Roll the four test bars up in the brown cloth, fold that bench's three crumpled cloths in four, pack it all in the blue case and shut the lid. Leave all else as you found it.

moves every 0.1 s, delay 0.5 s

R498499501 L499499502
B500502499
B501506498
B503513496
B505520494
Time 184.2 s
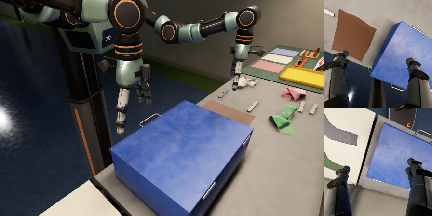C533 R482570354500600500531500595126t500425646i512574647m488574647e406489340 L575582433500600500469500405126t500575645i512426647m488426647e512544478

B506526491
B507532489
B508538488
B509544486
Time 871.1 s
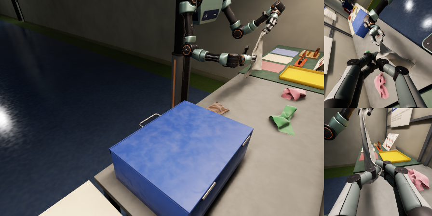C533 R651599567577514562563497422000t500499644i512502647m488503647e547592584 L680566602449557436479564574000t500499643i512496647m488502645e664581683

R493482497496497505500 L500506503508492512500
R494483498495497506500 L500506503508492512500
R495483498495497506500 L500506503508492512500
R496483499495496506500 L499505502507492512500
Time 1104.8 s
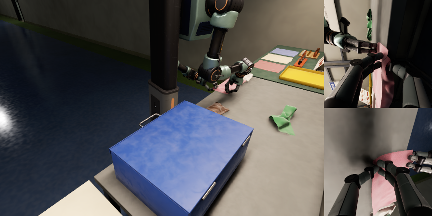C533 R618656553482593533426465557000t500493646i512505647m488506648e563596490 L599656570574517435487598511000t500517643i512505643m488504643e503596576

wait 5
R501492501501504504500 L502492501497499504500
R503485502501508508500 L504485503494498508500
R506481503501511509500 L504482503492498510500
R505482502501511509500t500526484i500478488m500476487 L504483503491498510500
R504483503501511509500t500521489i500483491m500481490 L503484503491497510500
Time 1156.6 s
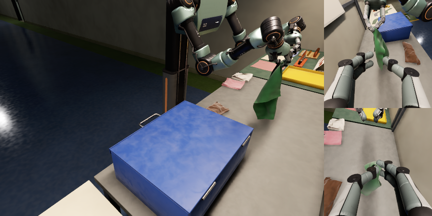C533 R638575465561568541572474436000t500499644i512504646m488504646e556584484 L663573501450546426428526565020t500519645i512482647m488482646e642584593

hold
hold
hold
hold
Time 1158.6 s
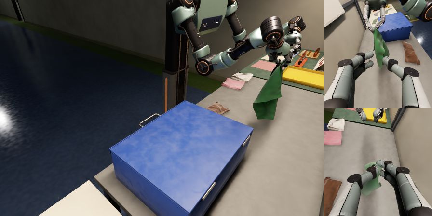C533 R638575465561568541572474436000t500499644i512504646m488504646e556584484 L663573501450546426428526565020t500519645i512482647m488482646e642584593

hold
L498499500500499501500
R499497499500502500500 L495501499499497503500
R500496497501504499500 L492503498498494504500
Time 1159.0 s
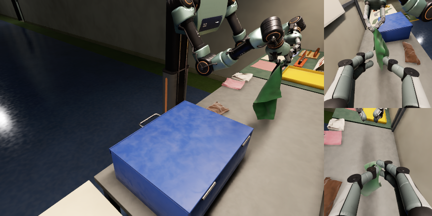C533 R638575465561568541572474436000t500499644i512504646m488504646e556584484 L663573501450546426428526565020t500519645i512482647m488482646e642584593

R500495497501505499500 L490503498497492504500
R500496497501506499500 L489504498497492505500
R500496497501506499500 L489504498497492505500
R501496497501505499500 L489504498497492505500
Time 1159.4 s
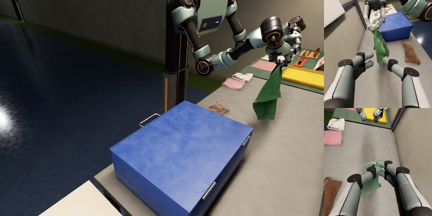C533 R638575465561568540572474436000t500499644i512504646m488504646e556584484 L663573501451545426427525564020t500519645i512482647m488482646e641584594

R501495496500505499500 L490504498498492505500
R500495496500505499500 L490504498498492505500
R500496497501505499500 L489504498497492505500
R500496497501505499500 L489503498497492505500
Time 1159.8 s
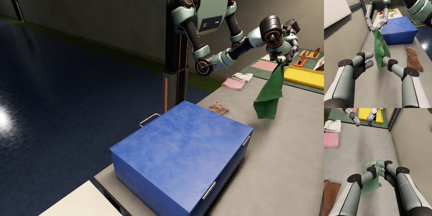C533 R639573464564567537567474430000t500499644i512504646m488504646e556584485 L659575499456539419419522555020t500519645i512482647m488482646e634588599

R500496497501505499500 L489503498497492505500
R500496497501505499500 L490504497497492505500
R501496497501506499500 L490504497497492505500
R501495496500506499500 L490504498498492505500
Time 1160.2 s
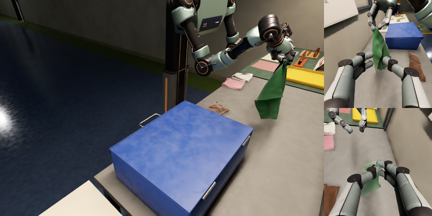C533 R640572462568566532561474426000t500499644i512504646m488504646e555584485 L655577498464533413412518544020t500519645i512482647m488482646e627591603

R501495497500505499500 L489504498498492505500
R500495497501505499500 L489504498497493505500
R500496497501505499500 L489504498497493505500
R500496497501505499500 L490504497498492505500
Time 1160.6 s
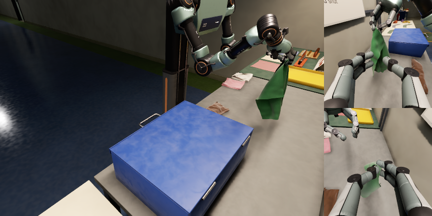C533 R640571461571565529556474421000t500499644i512504646m488504646e555585485 L652578497472527408406513533020t500519645i512482647m488482646e617594605

R501495497500505499500 L490503497498492505500
R500496497500505499500 L490503498498493505500
R500497498 L493502499498495503500
hold
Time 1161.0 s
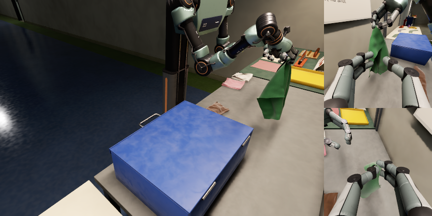C533 R641569459574564524549474417000t500499644i512504646m488504646e555585486 L648580496480522404403507522020t500519645i512482647m488482646e606596605

hold
hold
hold
hold
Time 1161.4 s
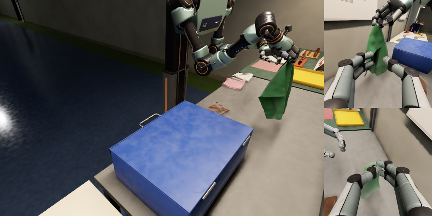C533 R642568457576562519543474414000t500499644i512504646m488504646e556585487 L644582494489518402401500511020t500519645i512482647m488482646e594597603

R498499502 L498499502
hold
hold
hold
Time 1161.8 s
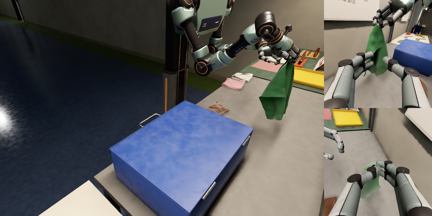C533 R642568457576562519543474414000t500499644i512504646m488504646e556585487 L645582494490517402400500510020t500519645i512482647m488482646e594597602

hold
hold
hold
hold
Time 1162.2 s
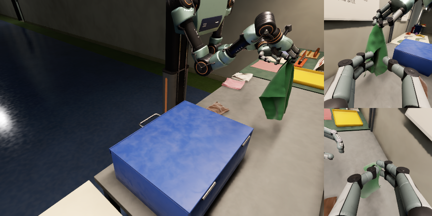C533 R642568457576562519543474414000t500499644i512504646m488504646e556585487 L644582495490517402400500510020t500519645i512482647m488482646e594597603

hold
hold
hold
hold
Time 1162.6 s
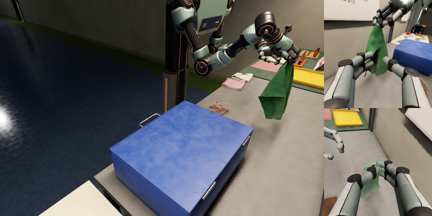C533 R642568457576562519543474414000t500499644i512504646m488504646e556585487 L644582494490517402400500510020t500519645i512482647m488482646e594597603

hold
hold
hold
hold
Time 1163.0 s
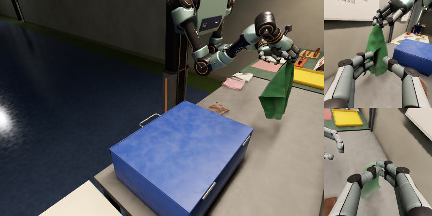C533 R642568457576562519543474414000t500499644i512504646m488504646e556585487 L644582495490517402400500510020t500519645i512482647m488482646e594597603

Re498498501 L498500501e499497500
R499500501e496495502 Le498492500
Re494493504 L499500500e498488501
Re493491505 Le498486501
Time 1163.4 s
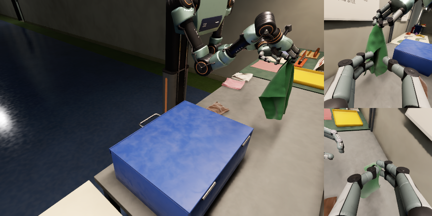C533 R642568457576562519543474414000t500499644i512504646m488504646e556585487 L644582494490517402400500510020t500519645i512482647m488482646e594597603

Re492489505 Le497483502
Re491487506 L499500501e497481502
Re491485506 Le497479502
Re491485506 Le498479502
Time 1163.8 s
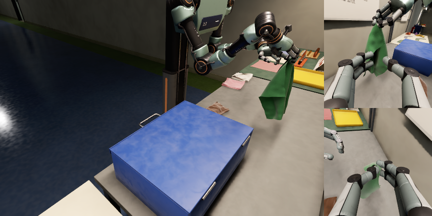C533 R642568457576562519543474414000t500499644i512504646m488504646e554583488 L644582494490517402401500510020t500519645i512482647m488482646e593594603

Re491484506 Le498479501
Re491484506 Le499479501
Re492485505 Le499481500
R499499501e494487504 L499499501e500483500
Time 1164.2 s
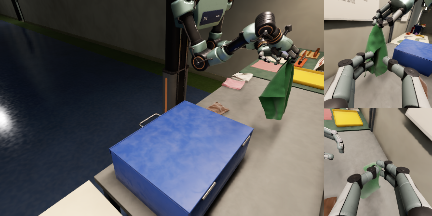C533 R642568457576562519543474414000t500499644i512504646m488504646e551578491 L644582494490517402400500510020t500519645i512482647m488482646e592586604

Re495488503 L499498501e500486500
Re496491502 Le501489499
R499498501
hold
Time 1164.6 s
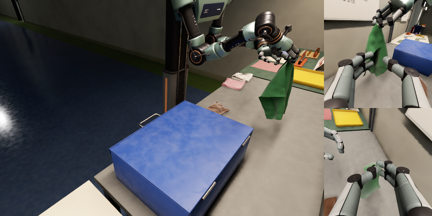C533 R642568457576562519543474414000t500499644i512504646m488504646e547571493 L644582494490517402400500510020t500519645i512482647m488482646e591577605

hold
hold
hold
R499499500504504503500 L500498500500501500500
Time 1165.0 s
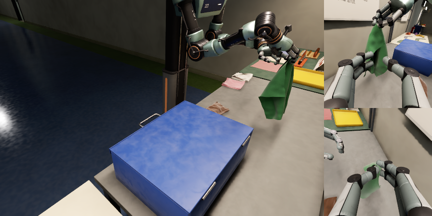C533 R642568457576562519543474414000t500499644i512504646m488504646e546568494 L644582495490517402401500510020t500519645i512482647m488482646e590573605

R498498500508506505500 L502498499500502500500
R499498500510507507500 L503498498500503500500
R499499500510508507500 L503498498500503500500
R499498500510508507500 L503497499500503500500
R498498501509508508500 L502497499500502500500
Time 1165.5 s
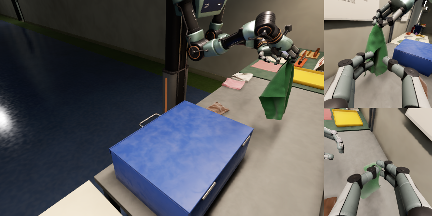C533 R642568457575563519542476412000t500499644i512504646m488504646e546568494 L644582494490517402401500510020t500519645i512482647m488482646e591573605

R498498500509508508500 L502498499500502500500
R498498500509508507500 L502498499500503500500
R498499500509508507500 L503498499500503499500
R498498500508509507500 L503498498500503500500
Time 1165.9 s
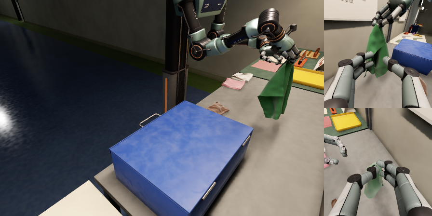C533 R642568457571568520533493406000t500499644i512504647m488504646e549566493 L646582493486517403401500514020t500519645i512482647m488482646e595573604

R498498500508509508500 L502498498500502500500
R498498501508509508500 L502497499500502500500
R499499501508509508500 L502498499500503500500
R499499500508509507500 L502498499500503500500
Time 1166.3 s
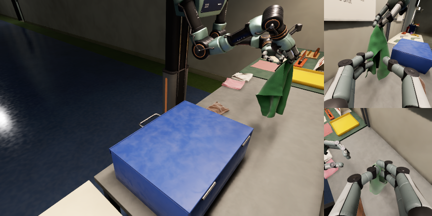C533 R641567457566572522522509403000t500500644i512504647m488504646e552565491 L647581493482518403402500518020t500519645i512482647m488482646e599573603

R499498500508509507500 L503498499500502500500
R498498500508509508500 L503498499500502500500
R498498500507509508500 L502498498500503500500
R498499500507509508500 L502498498500503500500
